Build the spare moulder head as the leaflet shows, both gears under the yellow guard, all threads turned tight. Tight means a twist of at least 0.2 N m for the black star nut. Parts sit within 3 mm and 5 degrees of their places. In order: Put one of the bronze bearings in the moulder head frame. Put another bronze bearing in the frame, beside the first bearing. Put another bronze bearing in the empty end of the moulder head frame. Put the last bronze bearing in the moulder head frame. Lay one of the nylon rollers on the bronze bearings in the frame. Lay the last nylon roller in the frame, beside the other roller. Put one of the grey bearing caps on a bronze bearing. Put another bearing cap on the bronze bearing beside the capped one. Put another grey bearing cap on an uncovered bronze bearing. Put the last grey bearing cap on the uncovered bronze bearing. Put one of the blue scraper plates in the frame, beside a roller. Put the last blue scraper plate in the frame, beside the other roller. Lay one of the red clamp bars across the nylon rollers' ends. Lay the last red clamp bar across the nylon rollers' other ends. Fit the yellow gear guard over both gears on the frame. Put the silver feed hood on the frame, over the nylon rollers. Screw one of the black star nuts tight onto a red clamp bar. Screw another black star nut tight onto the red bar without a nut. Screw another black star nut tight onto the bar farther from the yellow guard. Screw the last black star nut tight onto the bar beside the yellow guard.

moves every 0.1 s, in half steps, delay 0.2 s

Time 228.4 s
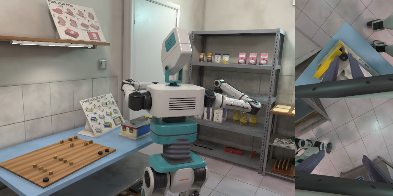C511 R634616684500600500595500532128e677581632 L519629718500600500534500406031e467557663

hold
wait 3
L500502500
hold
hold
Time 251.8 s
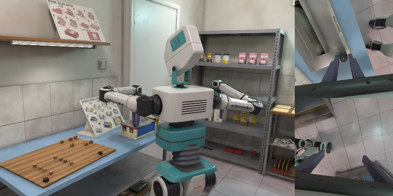C511 R627616675500600500588500548128e679580631 L483630668500600500564500423032e440562606

hold
L500500500500500500481
hold
hold
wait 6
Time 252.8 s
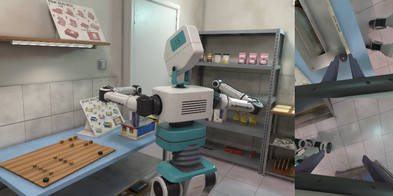C511 R627616675500600500588500548128e679580631 L482630667500600500564500423032e440562606

hold
L502500499499526498500
L502500499499570498500
L502500499500600500500
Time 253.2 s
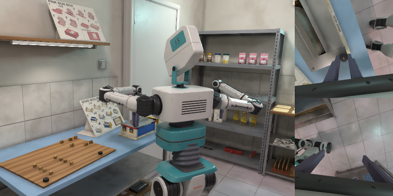C511 R627616675500600500588500548128e679580631 L482630668500600500562500422026e440562606

L502500499500610500500
L502500499500612500500
L502498499500612500500
L502498499500612500500
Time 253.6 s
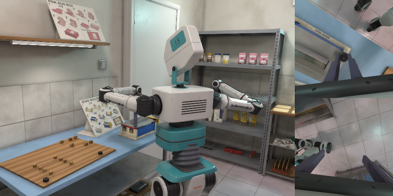C511 R627616675500600500588500548128e679580631 L482630668500600500484500401026e439563606

L502498499500612500500
L502498499500612500500
L502498499500612500500
L502498499500612500500
